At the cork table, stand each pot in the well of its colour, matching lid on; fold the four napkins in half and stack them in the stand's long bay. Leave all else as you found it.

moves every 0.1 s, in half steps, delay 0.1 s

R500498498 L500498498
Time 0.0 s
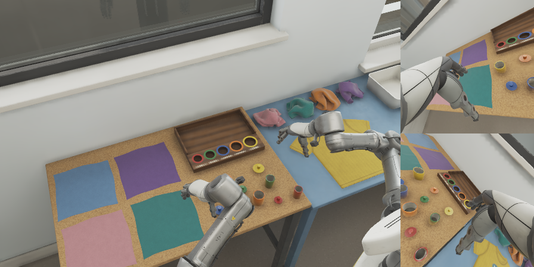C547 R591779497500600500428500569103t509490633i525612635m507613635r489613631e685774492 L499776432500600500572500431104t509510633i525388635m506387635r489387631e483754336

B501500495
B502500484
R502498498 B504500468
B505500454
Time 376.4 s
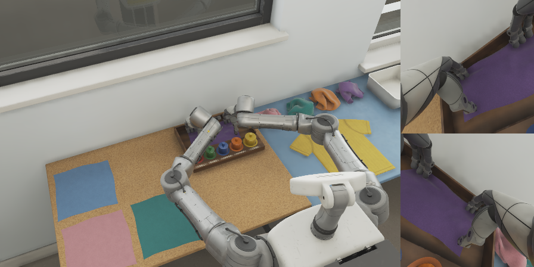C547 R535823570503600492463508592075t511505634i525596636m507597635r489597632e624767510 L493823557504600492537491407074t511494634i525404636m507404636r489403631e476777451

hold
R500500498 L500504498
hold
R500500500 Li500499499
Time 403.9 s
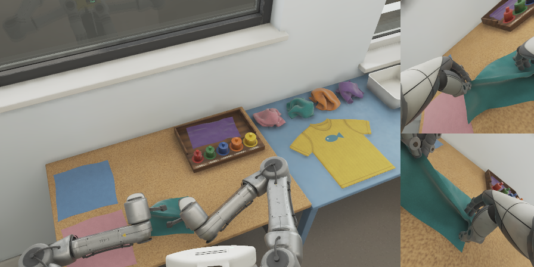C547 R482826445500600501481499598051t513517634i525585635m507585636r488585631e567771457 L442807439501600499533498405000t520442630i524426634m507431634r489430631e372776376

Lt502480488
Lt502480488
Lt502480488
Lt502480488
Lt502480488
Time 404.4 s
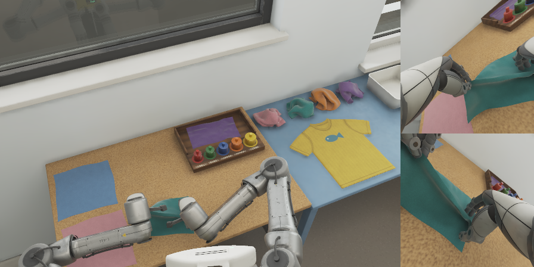C547 R482826445500600501481499598051t513517634i525585635m507585636r488585631e567771457 L442807439501600499533498405000t520442630i524426634m507431634r489430631e372776376

Lt502480488
Lt502480488
Lt502480488
Lt502480488
Lt502480488
Lt502480488
Lt502480488
Lt502480488
Lt502480488
Lt502480488
Lt502480488
Lt502480488
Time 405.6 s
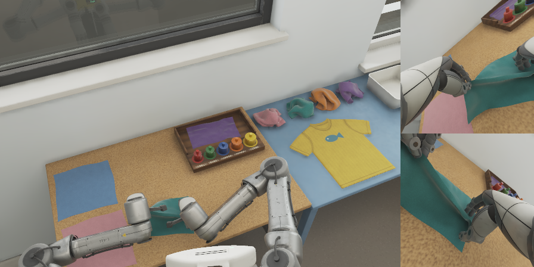C547 R482826445500600501481499598051t513517634i525585635m507585636r488585631e567771457 L442807439501600499533498405000t520442630i524426634m507431634r489430631e372776376

Lt502480488
Lt502480488
Lt502480488
Lt502480488
Lt502480488
Lt502480488
Lt502480488
Lt502480488
Lt502480488
Lt502480488
Lt502480488
Lt502480488
Lt502480488
Lt502480488
Lt502480488
Lt502480488
Lt502480488
Lt502480488
Lt502480488
Lt502480488
Lt502480488
Lt502480488
Lt502480488
Lt502480488
Lt502480488
Lt502480488
Lt502480488
Lt502480488
Lt502480488
Lt502480488
Lt502480488
Lt502480488
Lt502480488
Lt502480488
Lt502480488
Lt502480488
Lt502480488
Lt502480488
Rt501504500i500498500m500497500r500497500 Lt502480488
Rt501506500i500495500m500495500r500495500 Lt502480488
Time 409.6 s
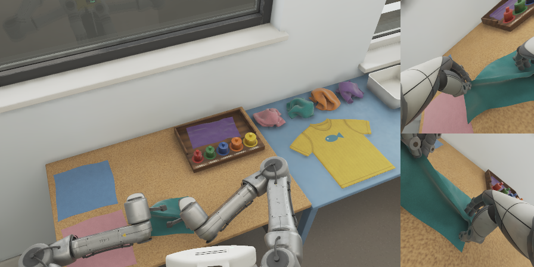C547 R482826445500600501481499598051t513517634i525585635m507585636r488585631e567771457 L442807439501600499533498405000t520442630i524426634m507431634r489430631e372776376

Rm500495500r500495500 Lt502480488
Rt501504500i500495500m500495500r500495500 Lt502480488
Rt501504500i500495500m500495500r500495500 Lt502480488
Ri500495500m500495500r500495500 Lt502480488
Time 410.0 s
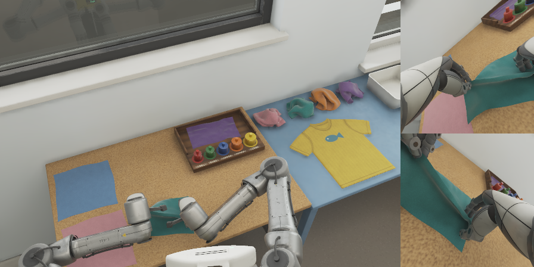C547 R482826445500600501481499598040t514523634i525579635m507579636r488580631e567771457 L442807439501600499533498405000t520442630i524426634m507431634r489430631e372776376

Rt501504500i500495500m500495500r500495500 Lt502480488
Rt501504500i500495500m500495500r500495500 Lt502480488
Rt501504500i500495500m500494500r500495500 Lt502480488
Rt501504500i500495500m500494500r500495500 Lt502480488
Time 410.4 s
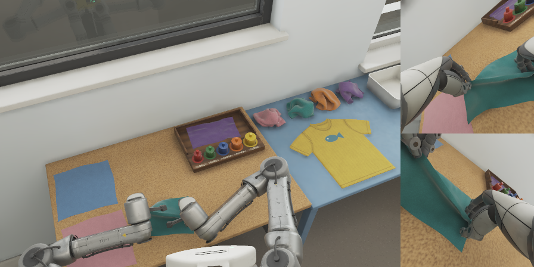C547 R482826445500600501481499598029t515527634i525573635m507572636r488573631e567771457 L442807439501600499533498405000t520442630i524426634m507431634r489430631e372776376

Rt501504500i500495500m500494500r500495500 Lt502480488
Rt501504500i500495500m500494500r500495500 Lt502480488
Rt501504500i500495500m500494500r500495500 Lt502480488
Rt501504500i500495500m500494500r500495500 Lt502480488
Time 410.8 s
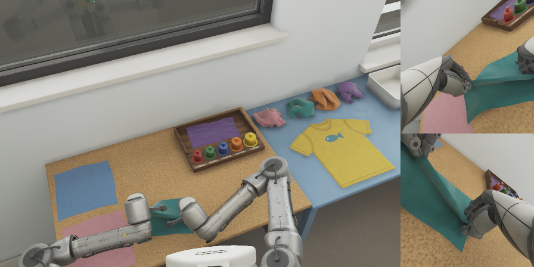C547 R482826445500600501481499598017t515532634i525566635m507565636r489567632e567771457 L442807439501600499533498405000t520442630i524426634m507431634r489430631e372776376

Rt501504500i500495500m500494500r500494500 Lt502480488
Rt501504500i500495500m500494499r500494500 Lt502480488
Rt501504500i500494500m500494499r500494500 Lt502480488
Rt501504500i500494500m500494500r500494500 Lt502480488
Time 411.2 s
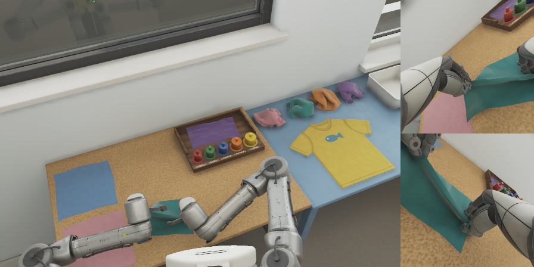C547 R482826445500600501481499598005t516537634i525560636m507557636r489560632e567771457 L442807439501600499533498405000t520442630i524426634m507431634r489430631e372776376

Rt501504500i500494499r500494500 Lt502480488
Rt501505500i500494499 Lt502480488
Rt501506500 Lt502480488
Rt501505499i499498499m500497498 Lt502480488
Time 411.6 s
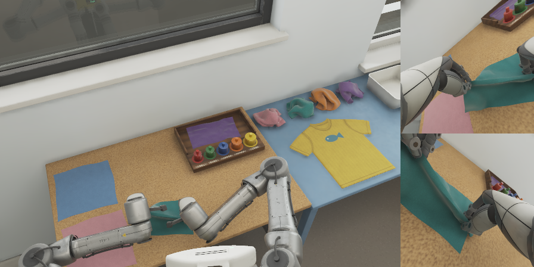C547 R482826445500600501481499598000t516538635i526555636m507554637r489552632e567771457 L442807439501600499533498405000t520442630i524426634m507431634r489430631e372776376

Rt502519493i497490496m499493496 Lt502480488
Rt504532486i495483493m499489494 Lt502480488
Rt505538481i494479490m498487493 Lt502480488
R502500502502502500500t505537482 Lt502480488
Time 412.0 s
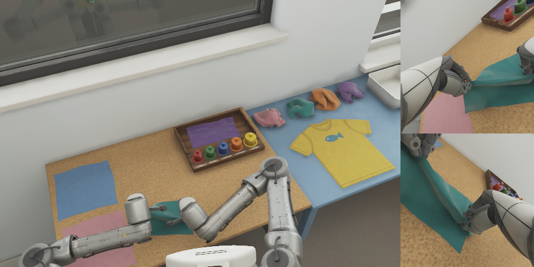C547 R482826445500600501481499598000t517541635i525553635m507553636r489552632e567771457 L442807439501600499533498405000t520442630i524426634m507431634r489430631e372776376

Rt505537482 Lt502480488
R500502502t505537482 Lt501481489i499514497
Rt505537482 Lt501481489
R500500502t505537482 Lt501481489
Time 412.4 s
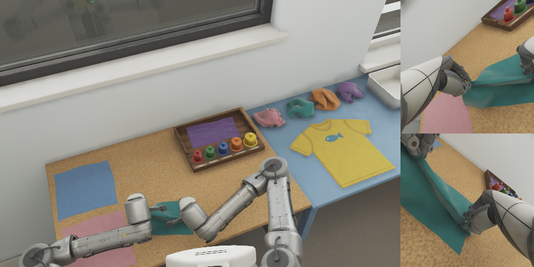C547 R482826446500600502482498598000t517541635i525553635m509553636r489552632e567771457 L442807439501600499533498405000t520441629i524426634m507433634r489430631e372776376

R500500502t505537482 Lt502480489i499515496r500501500
Rt505537482 Lt502480489m499507498
R500500500t505537482 Lt502480488
Rt505537482 Lt502480488i499516495r500501500
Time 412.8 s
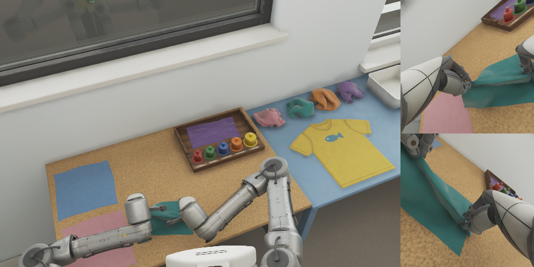C547 R482826446500600502482498598000t517541635i525553635m509553636r489552632e567771457 L442807439501600499533498405000t520441630i524426635m506433634r489430631e372776376

Rt505537482 Lt502480488m500507497
Rt505537482 Lt502480488
Rt505537482 Lt502480488
Rt505537482 Lt502480488
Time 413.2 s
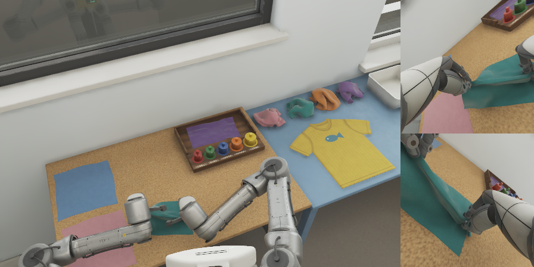C547 R482826447500600502482498598000t517541635i525553635m509553636r489552632e567771457 L442807439501600499533498405000t520441630i524426635m506434634r489431631e372776376

Rt505537482 Lt502480488
Rt505537482 Lt502480488
Rt505537482 Lt502480488
Rt505537482 Lt502480488
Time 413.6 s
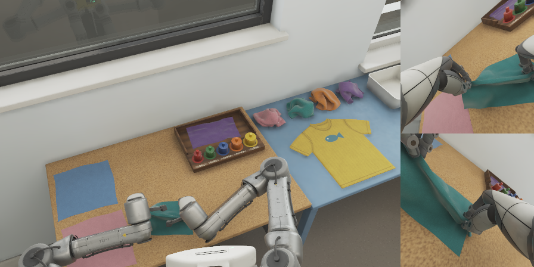C547 R482826447500600502482498598000t517541635i525553635m509553636r489552632e567771457 L442807439501600499533498405000t520441630i524426635m506434634r489431631e372776376

Rt505537482 Lt502480488
Rt505537482 Lt502480488
Rt505537482 Lt502480488
Rt505537482 Lt502480488
Rt505537482 Lt502480488
Rt505537482 Lt502480488
Rt505537482 Lt502480488
Rt505537482 Lt502480488
R502498498t505537482 Lt502480488
R502494500t505537482 Lt502480488
R500488500t505537482 Lt502480488
R500484500500498500500t505537482 Lt502480488
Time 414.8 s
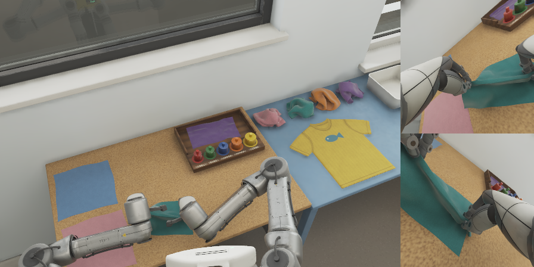C547 R482826447500600502482498598000t517541635i525553635m509553636r489552632e568771457 L442807439501600499533498405000t520441630i524426635m506434634r489431631e372776376

R500480500t505537482 Lt502480488
R502476500500498500500t505537482e506478502 Lt502480488
R502474502500498500500t505537482 Lt502480488
R500474506500496500500t505537482 Lt502480488
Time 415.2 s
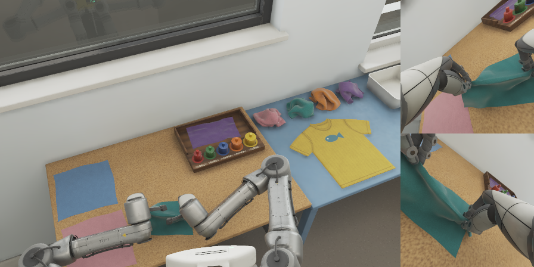C547 R482822447500600502480498598000t517541635i525553635m509553636r489552632e568768458 L442807439501600499533498405000t520440630i524426635m506434634r489431631e372776376

R500474508t505537482 Lt502480488
R502474510498496500500t505537482 Lt502480488
R500476510498494500500t505537482 Lt502480488
R500478512t505537482 Lt502480488
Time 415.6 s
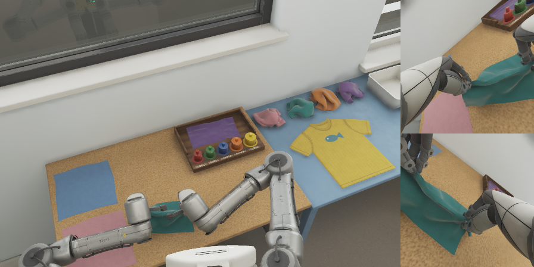C547 R482816449500600501478499598000t517541635i525553635m509553636r489552632e570763458 L442807439501600499533498405000t520440630i524426635m506434634r489431631e372776376

R502476512500496500500t505537482 Lt502480488
R502476512500496500500t505537482 Lt502480488
R500476512500496500500t505537482 Lt502480488
R500478510500496502500t505537482 Lt502480488
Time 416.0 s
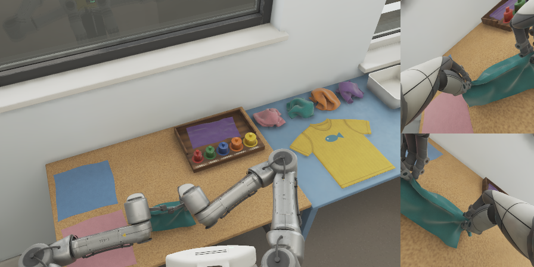C547 R482812452500600501474499597000t517541635i525553635m509553636r489552632e573760457 L442807439501600499533498405000t520440630i524426635m506434634r489431631e372776376

R502484508500496500500t505537482 Lt502480488
R502488506500496500500t505537482 Lt502480488
R500490504t505537482 Lt502480488
R500492502t505537482 Lt502480488
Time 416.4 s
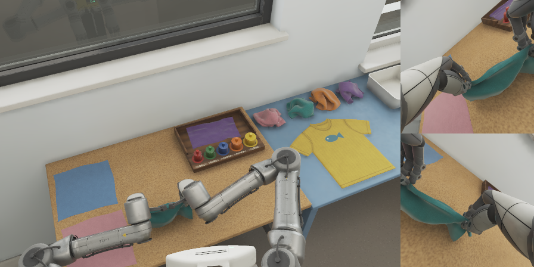C547 R482808454500600500472500596000t517541635i525553635m509553636r489552632e575757457 L442807439501600499533498405000t520440630i524426635m506434634r489431631e372776376

Rt505537482 Lt502480488
Rt505537482 Lt502480488
Rt505537482 Lt502480488
Rt505537482 Lt502480488
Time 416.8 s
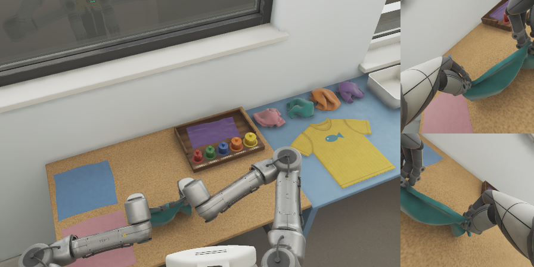C547 R482808455500600500471500596000t517541635i525553635m509553636r489552632e575757457 L442807439501600499533498405000t520440630i524426635m506434634r489431631e372776376

Rt505537482 Lt502480488
Rt505537482 Lt502480488
Rt505537482 Lt502480488
Rt505537482 Lt502480488
